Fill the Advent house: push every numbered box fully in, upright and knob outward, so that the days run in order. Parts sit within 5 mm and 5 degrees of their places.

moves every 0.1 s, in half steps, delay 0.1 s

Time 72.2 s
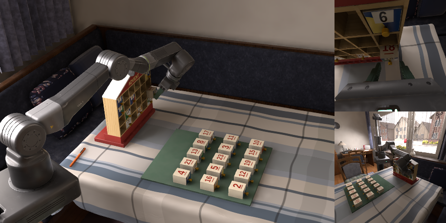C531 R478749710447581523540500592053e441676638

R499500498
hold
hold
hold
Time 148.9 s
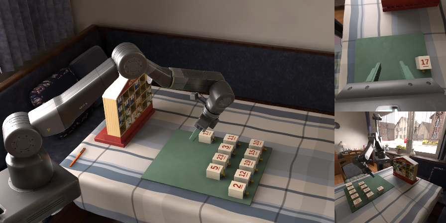C531 R519747618456588519540500592053e462651594

R561512415
R557520420
R552528427
R542538444
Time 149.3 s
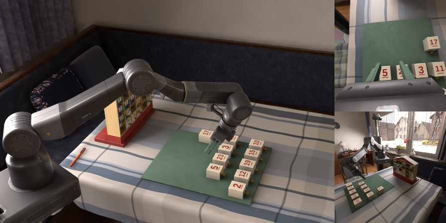C531 R531749602456588519540500592053e470663584

R530544459
R515540476
R504532491
R501522497
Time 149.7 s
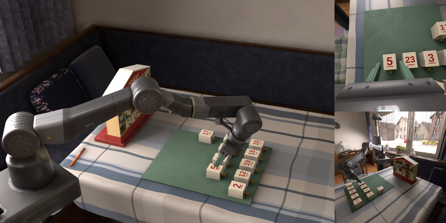C531 R538759592456588519539500592053e475677579

R497516499
hold
hold
hold
hold
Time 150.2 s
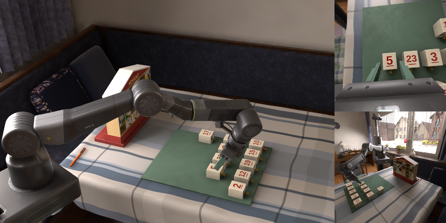C531 R539761592456588519539500592053e476679579

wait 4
R496500500
hold
hold
R498500501
R498502501
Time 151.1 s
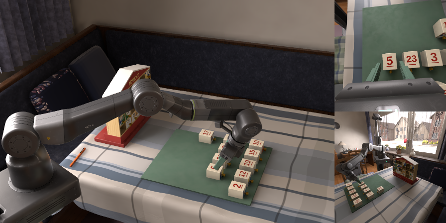C531 R538761592456588519539500592053e476679579

R497516499499498498500
R496532497
R496544497500498500500
R498548496
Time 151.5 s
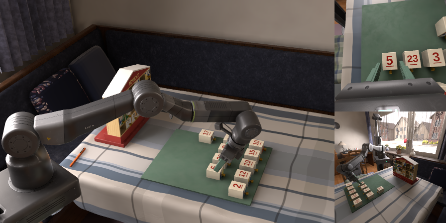C531 R538765592457588518539500592053e476681579

R499540498
R497528499
R498514501
hold
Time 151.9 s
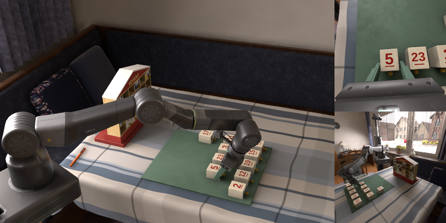C531 R538773591456588518538500592053e477688579

hold
R496500500500500500496
hold
hold
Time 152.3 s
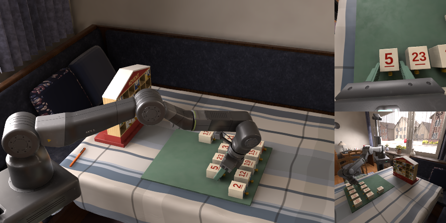C531 R539774592456588518538500592053e477688579

R497500499499500498496
hold
R498500501500500500496
hold
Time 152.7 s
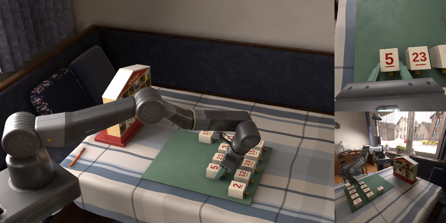C531 R538774591457588517538500592046e477688580

R497500499
hold
hold
hold
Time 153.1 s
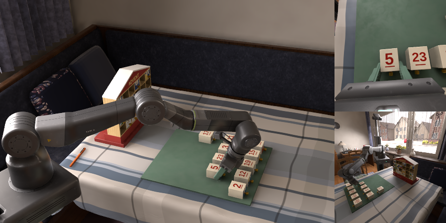C531 R538774591456588518538500592045e477688579

R498478501
R498456501
R495442503
R490442510
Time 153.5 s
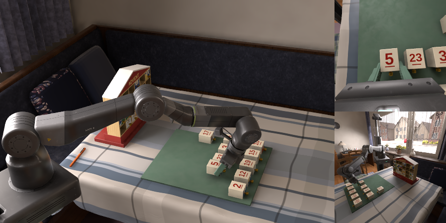C531 R539769592457588518538500592045e477684579

R479442534499500498500
R467444558500500496500
R456448575
R451454583498500496500
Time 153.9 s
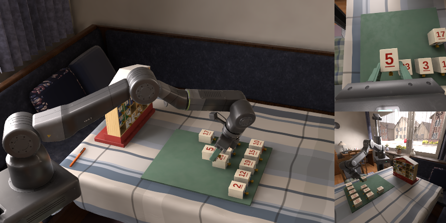C531 R534755601459589517538500592045e473670583

R451462587
R450466590498500496500
R451470592
R451470592501502497500
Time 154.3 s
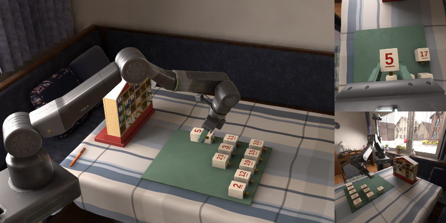C531 R523747620461590516538500592045e465656593

R452474593499502498500
R453474595499500498500
R453476595
R455476594
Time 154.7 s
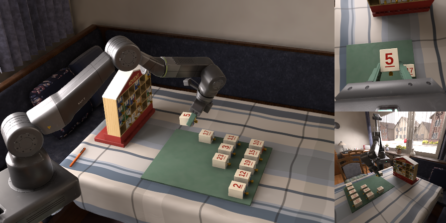C531 R513741641462591516539500592045e456649603

R455476594
R454476597503502501500
R451474596502502504500
R450474594502500504500
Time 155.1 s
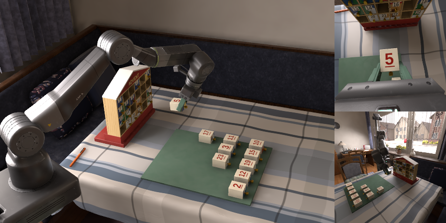C531 R504736662461591517539500592045e449647613

R448474591502500504500
R445474588502500504500
R442474583502500504500
R439478578502502504500
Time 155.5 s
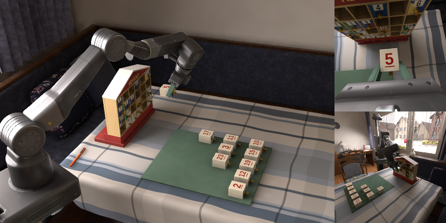C531 R492730682459590517539501592045e443648622

R441484563502502504500
R446490547504500503500
R457494530
R466498518501500502500
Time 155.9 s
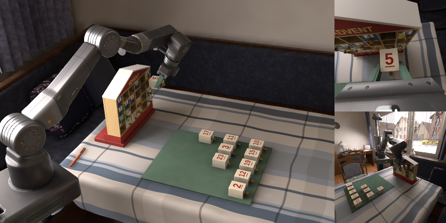C531 R480727695457589519540500592045e436647628

R478500509
R486502503
R493500499
hold
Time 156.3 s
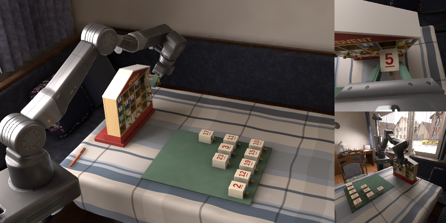C531 R476727697457588519540500592045e433645629

hold
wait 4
R501502497
hold
hold
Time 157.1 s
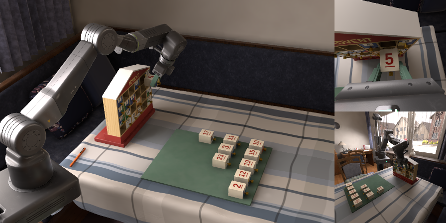C531 R476727697457588519540500592045e433645629

hold
R485500501
R473500505
R472500508
R479502507
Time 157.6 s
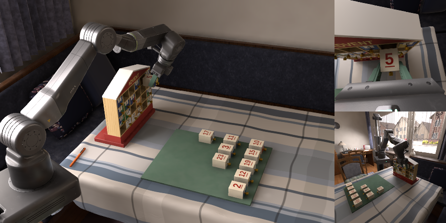C531 R474727697457588519540500592045e432644629

R487502505
hold
hold
hold
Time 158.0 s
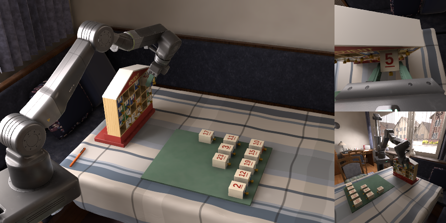C531 R471727699457588519540500592045e430643630

R489500501
R480500506
R479500507
R482500505499498498510
R488500502500498500508
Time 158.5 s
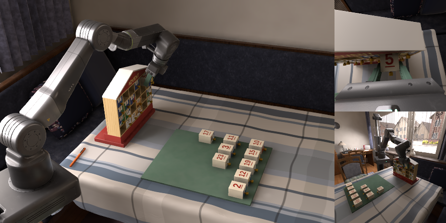C531 R469727700457588519540500592045e429642630

hold
R497500499
R501500497
R509500495502500504500
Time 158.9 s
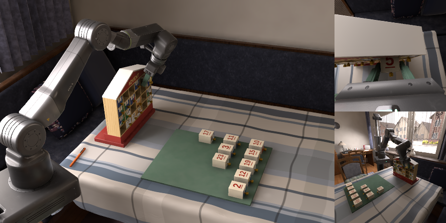C531 R467727700457588518539500592053e428641631

R516500492505502509500
R521500489507502512500
R524500485507500512500
R521500489506500511500
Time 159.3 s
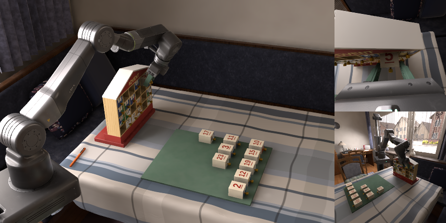C531 R470727699452585521540500592053e432644629

R514500493504500507500
hold
hold
R497500499500500500496
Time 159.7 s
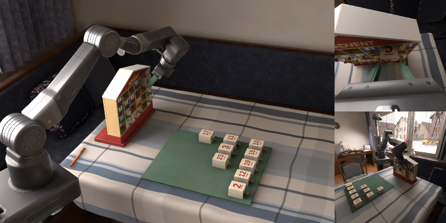C531 R473727698447582523540500592053e435647628

R499500498
hold
hold
hold
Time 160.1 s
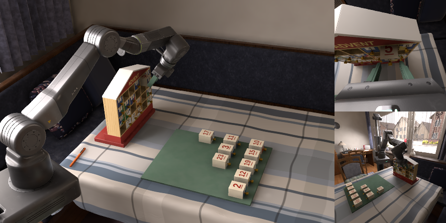C531 R473727698447582523540500592049e436647629

R499500498500500500496
hold
R499502498500500500496
hold
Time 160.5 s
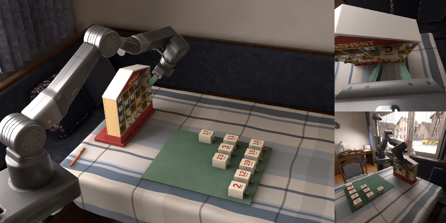C531 R473727698447582523540500592041e436647629

R497500499500500500496
hold
R498500496500500500496
hold
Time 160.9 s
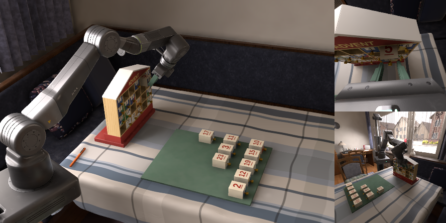C531 R473727698447582523540500592033e436647629

R499500498500500500496
hold
R497502499500500500496
hold
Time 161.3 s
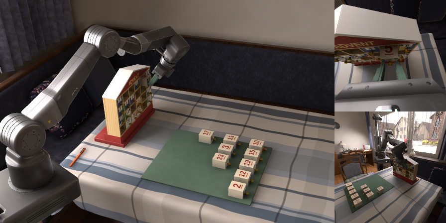C531 R473726698447582523540500592025e436647629

R499500498502500499496
R499500498
R499500498500500500500
R496502500
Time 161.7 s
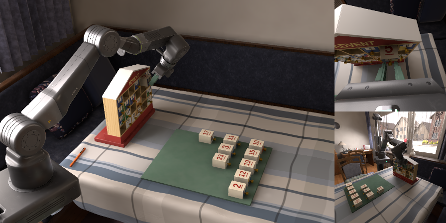C531 R473727698447582523540499592021e435647628

R484502504
R472500511
R465500514
R462502513
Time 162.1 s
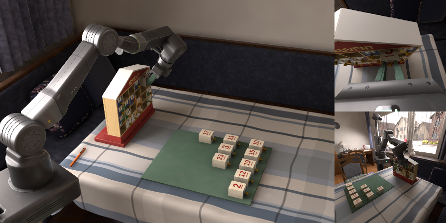C531 R470726699447582523540500592021e434646629

R467502511
R477500508
R487500505
hold
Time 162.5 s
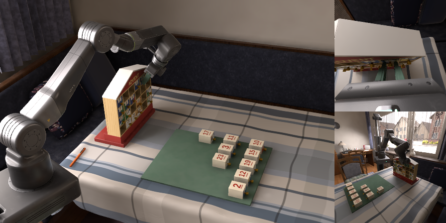C531 R465727701447582523540500592021e431643630

R497502499
hold
R501502497500500500534
R519500490
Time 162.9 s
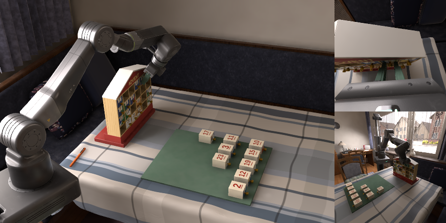C531 R464727702447582523540500592021e430643630

R542502478499500498500
R570506461497500495500
R586510448497502490500
R592516438495502487500
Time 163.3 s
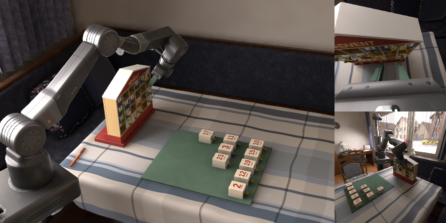C531 R476727696449584522540500592046e435646629

R591520433493500483500
R591526432493500483500
R588530431493502483500
R587532429491502482500
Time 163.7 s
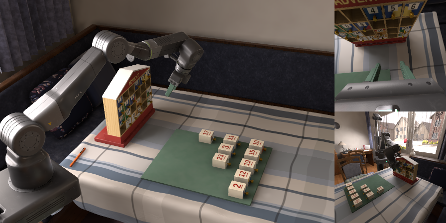C531 R496732681460590518540499591055e443651624

R585538430491502482500
R584542433492502481500
R580546433493500483500
R575552436493500483500
